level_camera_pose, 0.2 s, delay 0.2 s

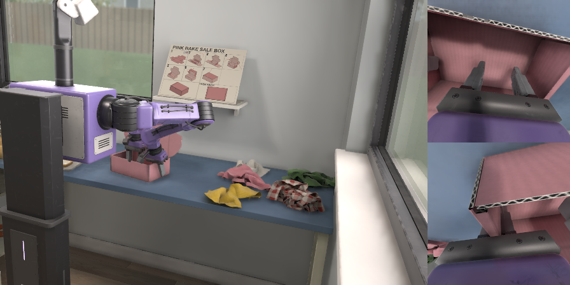R -211 605 1679, 20 93 32, -87 2 49, 13. L -347 592 1743, 0 100 0, -87 0 49, 59. Base. Camera 629, 2 25 97, 100 -7 0
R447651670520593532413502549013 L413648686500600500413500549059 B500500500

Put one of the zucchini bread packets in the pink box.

R448652670522592532413504549008 L413653686500600500413500549059
